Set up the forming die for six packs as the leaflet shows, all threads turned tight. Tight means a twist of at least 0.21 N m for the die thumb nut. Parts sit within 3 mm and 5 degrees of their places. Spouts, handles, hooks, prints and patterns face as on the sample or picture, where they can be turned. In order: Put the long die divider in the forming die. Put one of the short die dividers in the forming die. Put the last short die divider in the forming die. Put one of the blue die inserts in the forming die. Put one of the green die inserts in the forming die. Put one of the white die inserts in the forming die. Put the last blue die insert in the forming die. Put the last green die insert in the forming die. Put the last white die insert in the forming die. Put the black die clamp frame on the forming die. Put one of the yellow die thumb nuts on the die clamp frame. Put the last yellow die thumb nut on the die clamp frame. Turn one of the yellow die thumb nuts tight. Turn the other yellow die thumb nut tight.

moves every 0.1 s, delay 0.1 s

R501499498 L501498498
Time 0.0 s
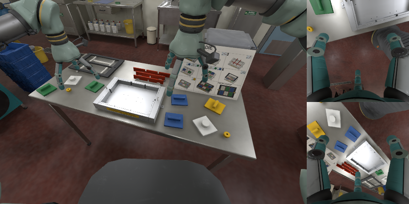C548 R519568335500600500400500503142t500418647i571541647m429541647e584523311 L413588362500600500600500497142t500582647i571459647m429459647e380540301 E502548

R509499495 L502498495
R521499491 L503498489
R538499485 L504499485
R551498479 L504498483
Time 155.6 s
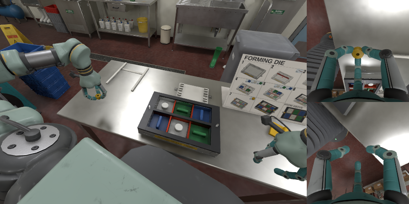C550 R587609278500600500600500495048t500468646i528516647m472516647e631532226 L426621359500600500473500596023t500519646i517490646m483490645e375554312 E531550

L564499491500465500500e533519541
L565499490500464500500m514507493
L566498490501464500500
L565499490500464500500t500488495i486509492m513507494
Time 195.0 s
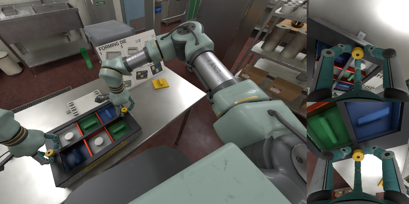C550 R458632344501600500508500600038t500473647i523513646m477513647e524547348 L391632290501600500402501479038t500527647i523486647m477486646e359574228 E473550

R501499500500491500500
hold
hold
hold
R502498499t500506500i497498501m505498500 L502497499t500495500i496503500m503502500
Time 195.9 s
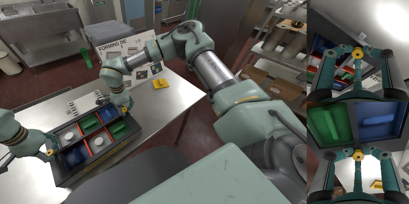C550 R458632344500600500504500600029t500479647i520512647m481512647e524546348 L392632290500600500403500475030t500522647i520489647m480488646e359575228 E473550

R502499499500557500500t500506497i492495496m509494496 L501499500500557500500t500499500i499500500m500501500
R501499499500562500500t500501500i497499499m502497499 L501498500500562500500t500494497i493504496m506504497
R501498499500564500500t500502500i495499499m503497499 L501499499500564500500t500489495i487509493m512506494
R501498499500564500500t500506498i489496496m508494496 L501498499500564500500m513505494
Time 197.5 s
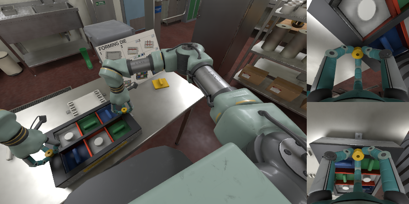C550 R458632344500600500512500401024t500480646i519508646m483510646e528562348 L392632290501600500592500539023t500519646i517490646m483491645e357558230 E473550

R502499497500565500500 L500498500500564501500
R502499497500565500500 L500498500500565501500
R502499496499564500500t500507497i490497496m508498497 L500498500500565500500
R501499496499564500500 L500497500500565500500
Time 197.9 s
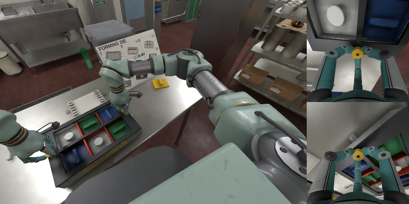C550 R459632345500600501439501421024t500481647i518509646m483510647e529568348 L392632290500600500593500464023t500519646i518491646m483491645e357554231 E473550

R501499496499563500500t500506497i491498497m508498497 L500498500500563500500t500488494i484510491m516505492
R501499497500558500500i492498497 L500498500501558500500e503487508
R501499497500549500500i492497497m508499497e497516496 L501498500501550500500
R500499497500532500500i491496496m509498497 L501498500501533500500
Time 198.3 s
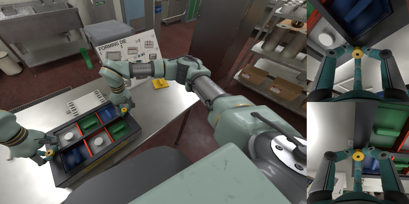C550 R459632345500600500402500482024t500481646i518509647m482510647e529574347 L391632290501600500545499411023t500519646i518491646m484490645e358551232 E473550

R500499497t500507497i490496495m510497496 Lt500487494i482510490
hold
Rm511497495
Rt500508497i489495495
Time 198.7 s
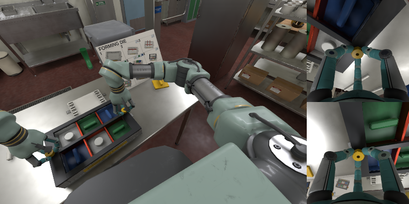C550 R459632345500600501400500503025t500481646i518510647m482510647e529576346 L391632290501600500525500403025t500520646i519491646m483490645e358548233 E473550

Rt500506498i492496497m509498497 Lt500490496i486508493m513504494
Rt500502499i497499499m503499499 Lt500497499i495503498m504501498
Rt500499500i501500500m499500500 Lt500501500i501500500m499500500
Rt500498500i502501500m498501500 Lt500502500i502499500m498499500
Rt500497500i503502500m498502500 Lt500503500i503498500m498498500
Rt500496500i504502500m497503500 Lt500503500i503498500m497498500
Rt500494500i503503500m496503500 Lm498498500
R501499499t500496500i502502500 Lt500502500m498499500
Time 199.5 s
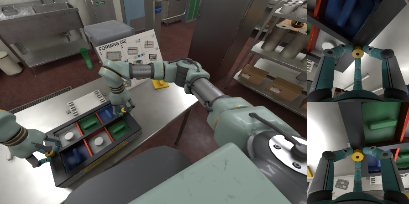C550 R459632344500600500400500502033t500476646i522511647m478512647e529577346 L391632291501600500525500403032t500523646i522489646m480488646e358548233 E473550

Rm499501500 Lt500502500i501499500m498499501
Ri501501500 Lt500502500i501498500m498499501
R501499499500498500500 L501499499500498500500t500502500m498499501
R501499499500485500500 L501498499500485500500
R501498500500469500500 L501498499500469500500
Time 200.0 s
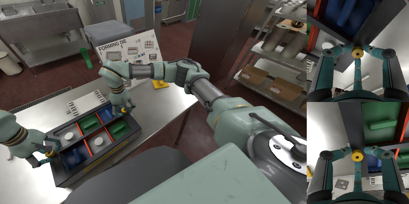C550 R459632344500600500400500502038t500473646i523513647m476514647e529577346 L391632290501600500526500403036t500526646i523487646m478487646e358548233 E473550

R502498500500452500500 L502498499500452500500
R502499500500442500500 L502499500500442500500
R502499499500437500500 L501499500499437500500
R501499499499435500500 L501499500500435500500
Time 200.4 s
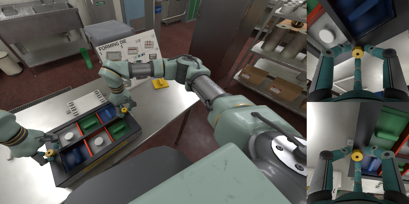C550 R459632344500600500410501455038t500473646i524513647m477514647e529572347 L392632290501600500567500426038t500527646i524487646m477487647e358551232 E473550

R501498499499435500500 L501498499500435500500
R501498500500435500500 L502498499500435500500
R502499499500434500500 L502499499500435500500
R502499499500434500500 L502499499500435500500
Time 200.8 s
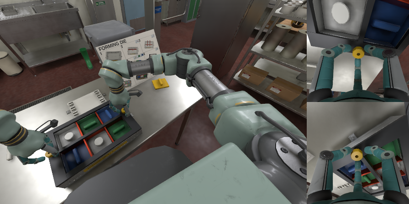C550 R458632344501600500468500405038t500473646i524513647m477514647e528566348 L391632290501600500600499495038t500527646i524487646m477487647e357555231 E473550

R502499499500434500500 L501499499500435500500
R501498499500435500500 L501498499500435500500
R501498500500435500500 L501498500500435500500
R501498500499435500500 L501498500500434500500
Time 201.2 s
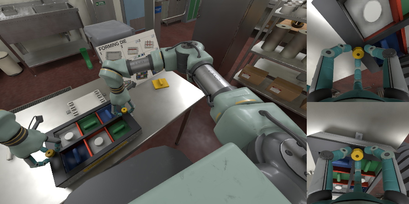C550 R459632344501600500545500410038t500473646i524513647m477514647e528560349 L391632290501600500575499566038t500527646i524487646m477487647e357560230 E473550

R502499500499434500500 L501499500500434500500
R502499499499434500500 L502499499500435500500
R502499499500434500500 L502499499499435500500e501510501
R501498499500434501500 L502498499499435500500
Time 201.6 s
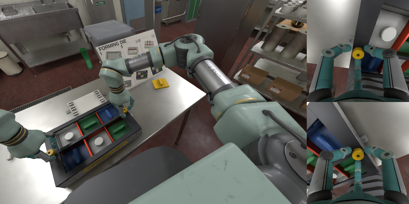C550 R459632344501600500595499468038t500473646i524513647m477514647e527555348 L391632291501600500506500600038t500527646i524487646m477487647e357564229 E473550

R501498499500435501500 L501498500500435500500
R501499499500435500500 L502499499500435500500
R502499499500435500500 L501499499500435501500
R501499500500434500500 L502499499499434500500
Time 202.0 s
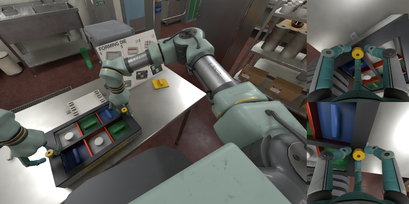C550 R459632344500600500590500545038t500473646i524513647m477514647e526551348 L391632291501600500434500575038t500527646i524487646m477487647e358568229 E473550

R502498500499434500500 L501499500500434500500
R501499500500435500500 L502499500500436500500
R501498500500441500500 L501498500500442500500
R502499499500450500500 L502498499500450500500
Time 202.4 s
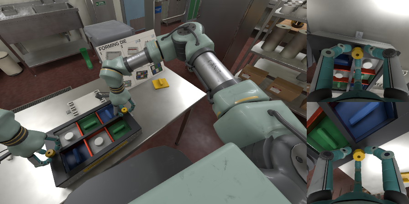C550 R459632344500600500531500595038t500473646i524513647m477514647e524547348 L391632290500600500400500506038t500527646i524487646m477487647e358573228 E473550

R502499499500467500500 L501498499500467500500
R502499499 L502499499
hold
hold
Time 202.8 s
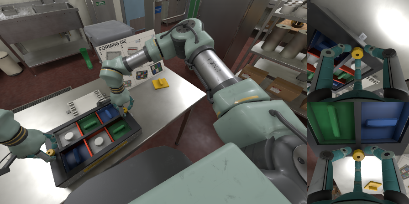C550 R459632344500600500486500599038t500473646i524513647m477514647e524545347 L391632290501600500408501461038t500527646i524487646m477487647e359576228 E473550

hold
Rt500505500i496498500m505497500 Lt500496500i496502500m504503500
L501498500
Rt500505500i496498500m505497500 Lt500496500m504503500
R501498500t500504500i496498500m502499500 Lt500496500i496502500m504502500
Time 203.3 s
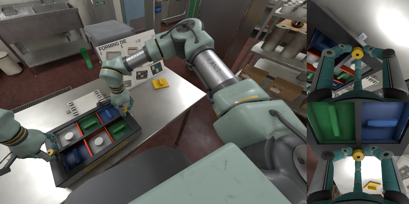C550 R459632344500600500485500599032t500477646i521512647m479512647e523545347 L391632290501600500408501461032t500524646i521488646m480488647e359576228 E473550

Rt500502499i497498499m505497498 Lt500501500i499500500m501500500
Rt500507497i490494495m512493494 Lt500495498i492504497m508504496
R501499499t500508496i488493494m514492493 Lt500488495i484509492m516509491
Rt500507497i490494495m512493494 Lt500482492i478513487m523513486
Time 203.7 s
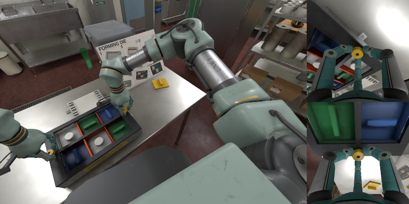C550 R459632344500600500485500599026t500480646i519510646m481511647e523545347 L391632291501600500408501461027t500522646i519489646m482490646e359576228 E473550

Rt500507496i489494494m513493493 Lt500484492i478513486
Rt500508497i488494494m514492493 Li478512487
R501498498500508500500t500510496i486492493m517491492 L502498499500508500500t500486493i480511488m520510488
R501498498500522500500t500509496i487493493m516492492 L502498499500522500500t500487494i480511489m519510489
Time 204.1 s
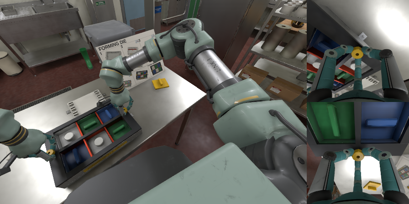C550 R459632344500600500485500599024t500481645i518510646m482510646e523545347 L391632290501600500408500461023t500519645i518490646m484491645e359576228 E473550

R501498498500540500500t500510495i485492492m518490491 L501498499500539500500t500490495i484509491m516508491
R501498499500553501500t500511494i483491490m519488489e503514502 L501498499500553500500t500492497i487508494m513505494
R501498499500562501500t500512494i481490489m520487488 L501498499500561500500
R501498499500565501500 L501498499501564500500m514505493
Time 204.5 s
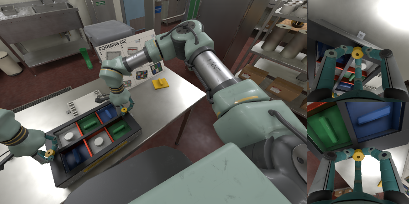C550 R459632344501600500523500597023t500482645i518510646m482511646e524547347 L391632290501600500400501498023t500519645i517489646m483492645e359574228 E473550

R501498499500566500500 L501498499501565500500t500492496i488508493
R501498499500566500500t500507497i486494494m513491493 L501498499501565500500m514504493
R501498499500566500500 L501498499500565501500
R501498498500566500500t500509496i485494493m514491492 L500498499500565501500i488509493m515504493
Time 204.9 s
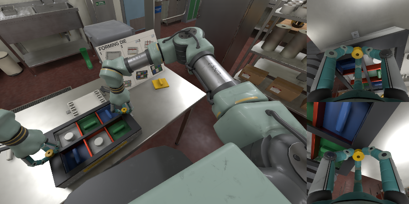C550 R458632344500600500585500553023t500482645i518509646m483510646e526551348 L392632291501600500427501569023t500519645i517489646m483492646e358569229 E473550

R502498498500565500500t500508496i485495493m513491493 L500498499500565500500t500489495i485511491m519507491
R502498498500565500500t500510496i483494492m514490492 L500498499500565500500t500487493i482513489m522508488
R502498498500566500500t500511495i481493491m516489491 L500498499500565500500t500486493i481513488m523509487
R501498498500566499500t500513493i480492489m518488489 L500498499501565500500
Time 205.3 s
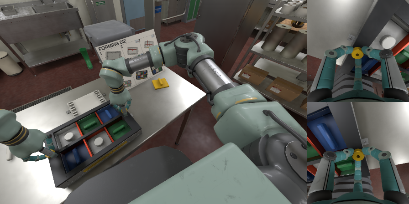C550 R458632344500600500597500478023t500481645i519509646m483510646e527555348 L392632290501600499496501600023t500519645i517489645m483492646e357564229 E473550

R501498498500566499500m518489489 L500498499501565500500t500486493i481513488
R501498498500565500500i481493490m518490490 L499498499501565500500m524508487
R501498498500565500500i480493489m518489489 L499498499501566500500
R501498498500566500500t500515493i479492488m520488488 L499498500501566501500t500485493
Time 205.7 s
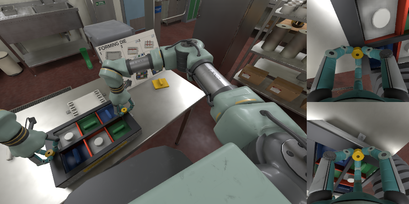C550 R458632344500600500553500415023t500481645i518508646m483509646e528560348 L392632290501600500568500574023t500519645i517490645m483492645e357560230 E473550

R501498498500566500500i478492488 L499498500501565501500
R501498498500566500500t500516492m521488487 L499498500500565501500
R501498498500565500500 L499498501500565500500m523507488e502485507
R501498498500565500500 L500498501500565500500
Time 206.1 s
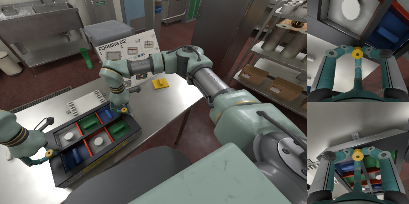C550 R458632345500600500477500403023t500481645i518508645m483509646e528565348 L392632290500600500600500504023t500519645i517490645m484492645e357556231 E473550

R501498497500566500500 L500498501501565500500
R501498497500566500500 L500498501501566500500
R501498497500562500500e498521496 L500498501501562500500t500485493i481512489m522506489
R501498498500555500500 L500498501500556500500
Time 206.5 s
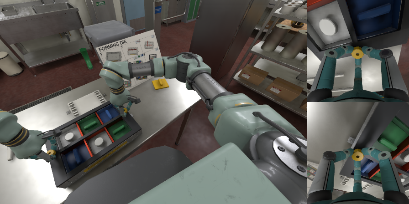C550 R459633345500600501415500447023t500481645i517509645m482509646e529572347 L391633290501600500574499433023t500519645i517490645m484492645e358552232 E473550

R501498498500542500500 L501498501501542501500
R501498498500524500500 L501498501501524501500
hold
L501498500500502500500t500486493i480510489m520506489
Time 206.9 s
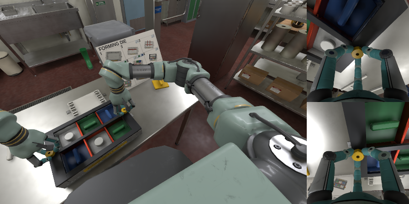C550 R459633345500600501400500499023t500481645i517509645m482509646e529576346 L391633290500600500528500404023t500519645i518491646m484491645e358549233 E473550

hold
Li481510490m520506490
Li481510489
Rt500508497i489495495m512494495 Lt500493497i490505495m510503495
Rt500501500i499500500m501500500 Lt500501500i499500500m501500500
